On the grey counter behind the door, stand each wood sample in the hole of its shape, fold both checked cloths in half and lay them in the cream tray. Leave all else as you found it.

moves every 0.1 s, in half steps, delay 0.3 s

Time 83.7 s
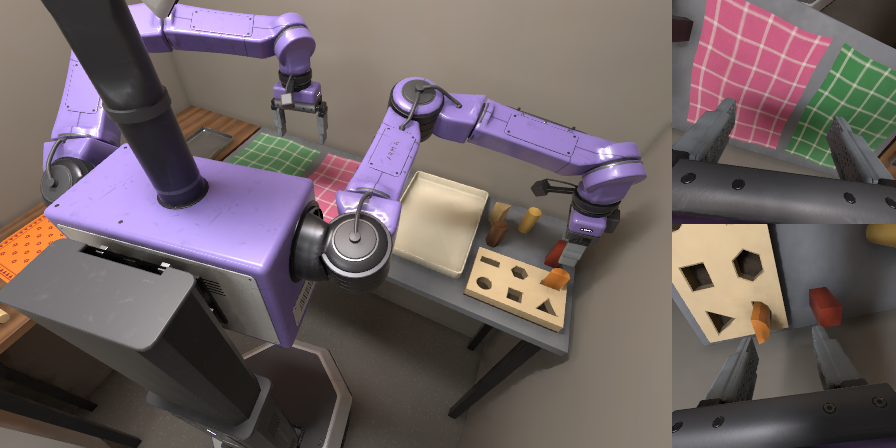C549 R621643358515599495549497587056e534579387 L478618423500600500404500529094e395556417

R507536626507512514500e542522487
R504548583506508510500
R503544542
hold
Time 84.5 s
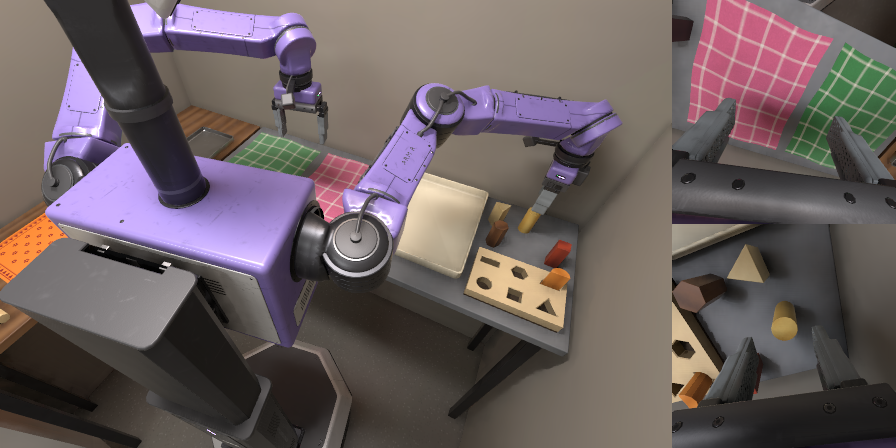C549 R624648394500600499558501582056e542581384 L479618423500600500404500529094e395556417

R500520500
R500540500
R498560500
R498570500e507538506
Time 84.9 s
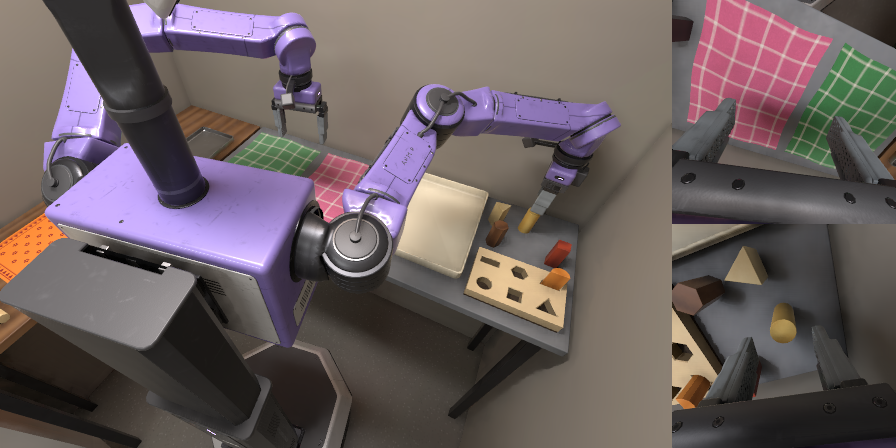C549 R624649394500600500558500582056e542582384 L478618423500600500404500529094e395556417

R500566500e503538505
R500554500e501534504
R500536500
hold
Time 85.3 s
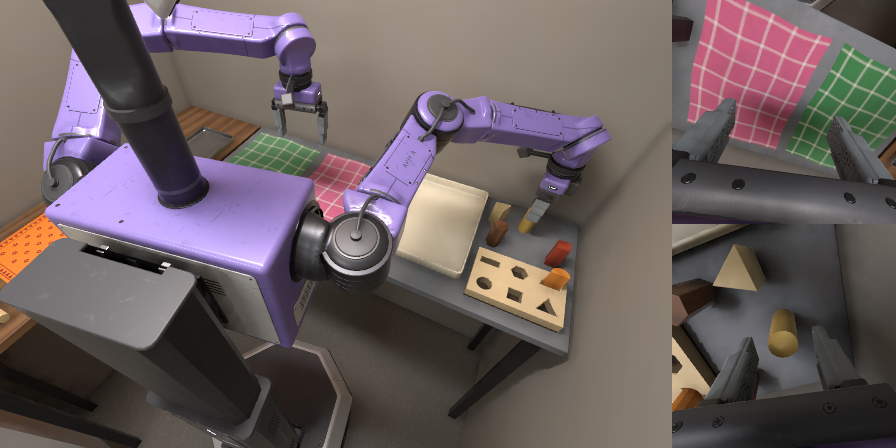C549 R624658394500600499558501582056e542585384 L478618423500600500404500529094e395556417

R498508500502500500500
R500502500502500500460
R500500500502500500460
R500498500500500500460
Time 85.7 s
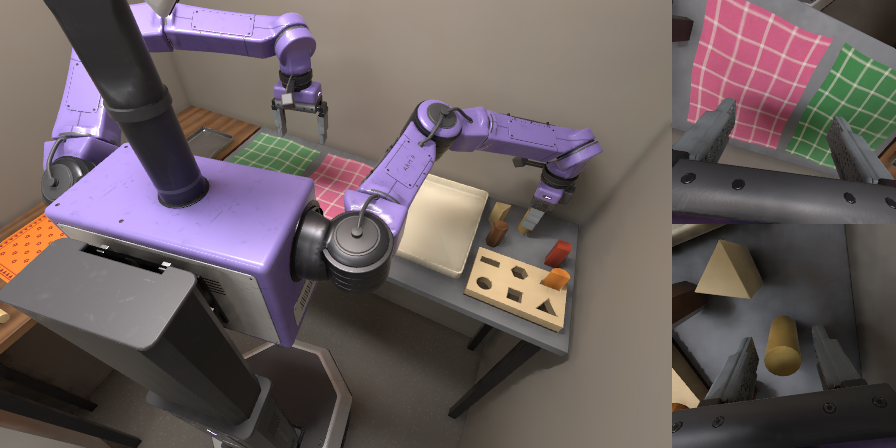C549 R624663394500600499558500582056e543589385 L478618423500600500404500529094e395556417

R500500502500500500490
R500498500500500500490
R500498500500500500490
hold
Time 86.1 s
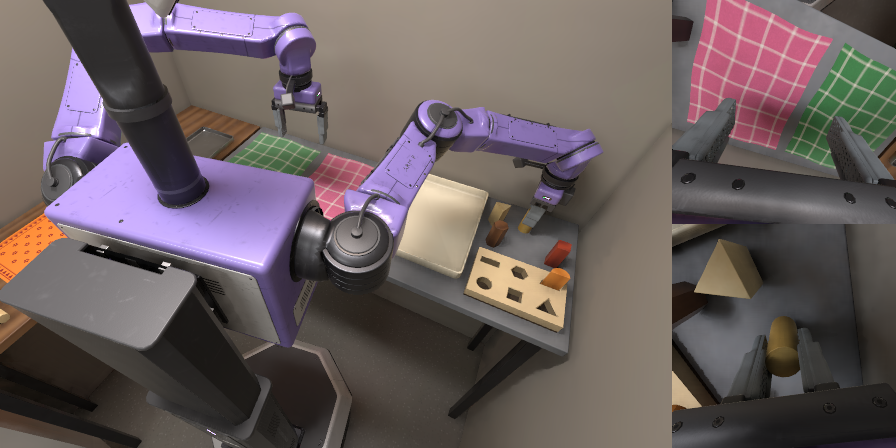C549 R624663394500600500558500582030e543589385 L478618423500600500404500529094e395556417

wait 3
R498474500
R498442500
R493398494500502500500e484446499
R483372484500506500500e472430498
R453382451500520500500e443426508
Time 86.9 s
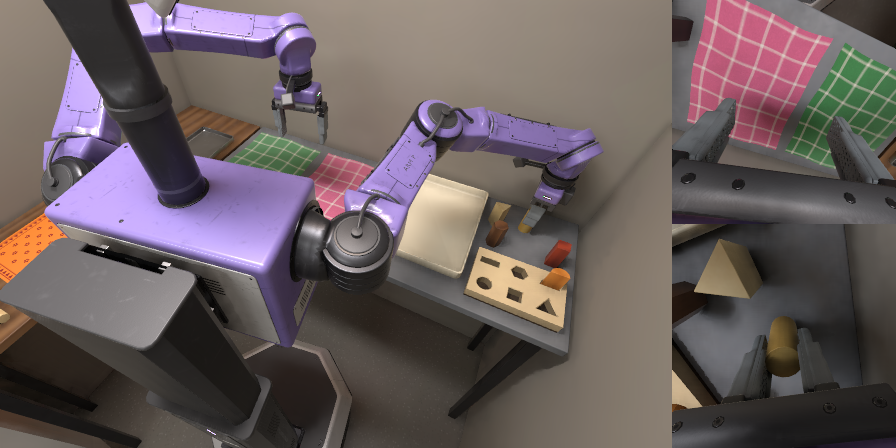C549 R624663394500600500558500582030e543589385 L478618423500600500404500529094e395556417

R422412417500536500500e418432517
R395446389500550500500e401444521
R382470374500556502500e397456521
R375488368500560502500e402468516
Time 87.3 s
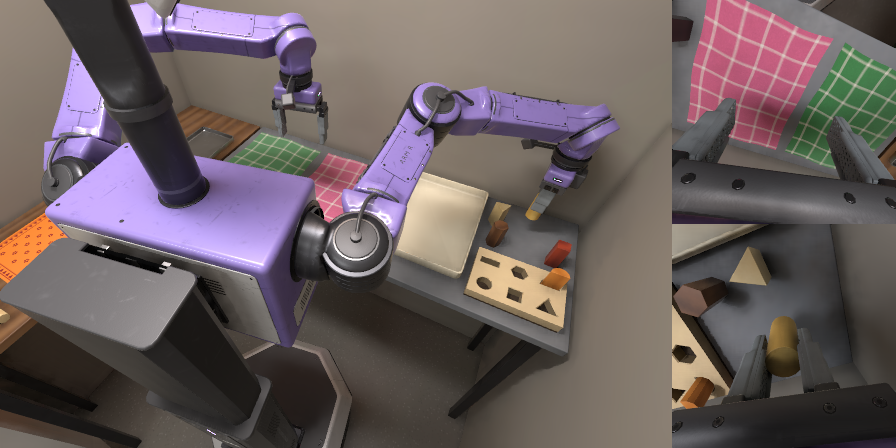C549 R622647393500600501560499580030e539580385 L479618423500600500404500529094e395556417

R374498366500560502500e412476511
R374510366500560502500e418484509
R377518371500558502500e433492506
R397542392500548502500e456506507
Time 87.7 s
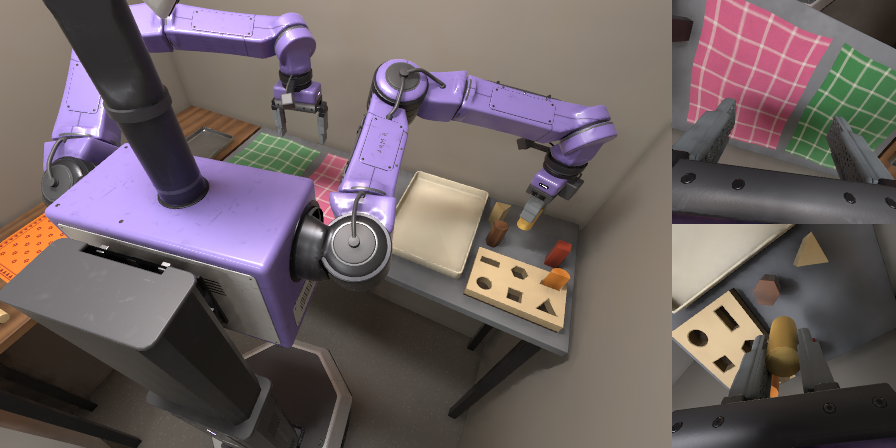C549 R606640375501600501579498561030e524572388 L478618423500600500404500529094e395556417

R423564420500536502500e479522510
R453578451500522502500e499532512
R477578474
R490556490
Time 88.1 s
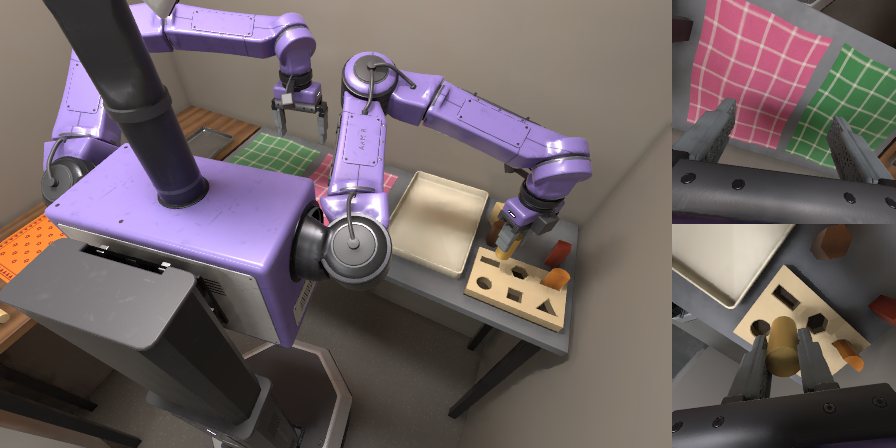C549 R588642356501600502594498535030e513570389 L478618423500600500404500529094e395556417

hold
hold
hold
hold
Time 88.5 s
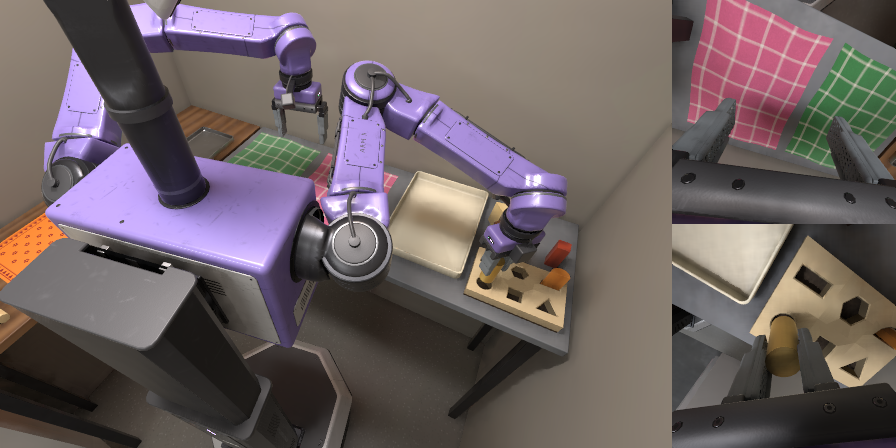C549 R583653350500600502597499526030e513574391 L479618423500600500404500529094e395556417

hold
R502500498
R503502497
R503506495
R501510494
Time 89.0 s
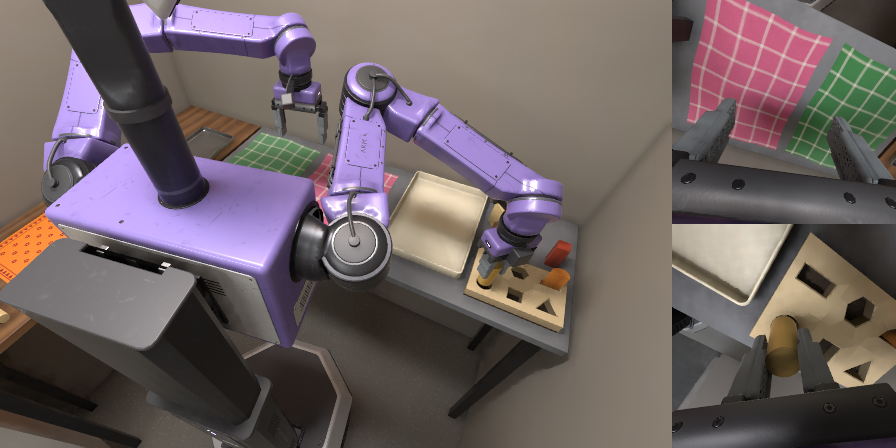C549 R582655350501600502597499526030e513575391 L478618423500600500404500529094e395556417

R501512496
R500514498
R500516500
R500516500
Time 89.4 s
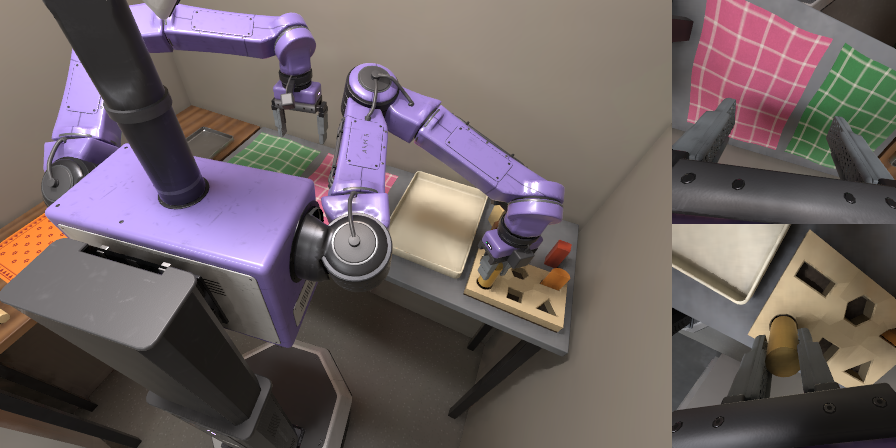C549 R583656349501600502597499526030e514575391 L478618423500600500404500529094e395556417

R500516500
R500516500
R500516500
R498516500e501512504
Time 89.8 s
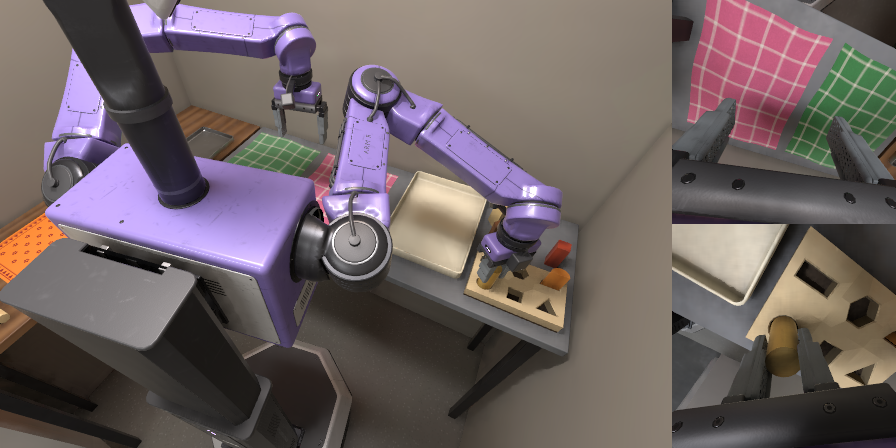C549 R583658349501600502597499526030e515576391 L478618423500600500404500529094e395556417

R498514500500500500512e501512504
R498510500
hold
hold
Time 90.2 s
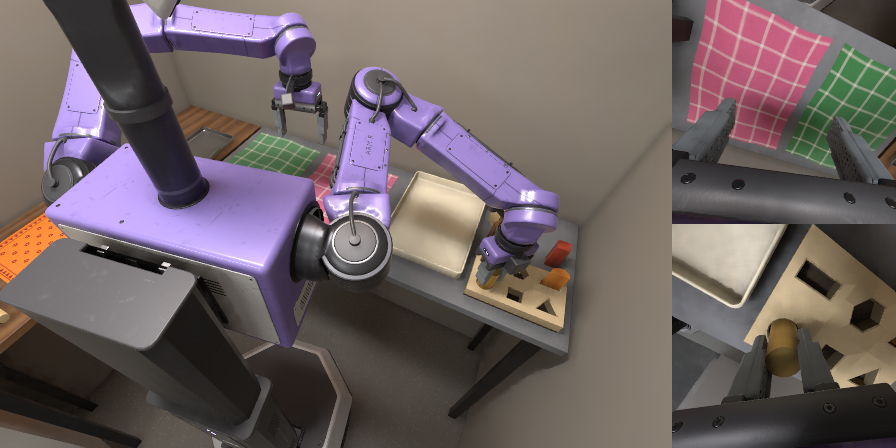C549 R583661349501600502597499526030e516577391 L478618423500600500404500529094e395556417

hold
hold
R500474500
R503444505500502500505e485472493
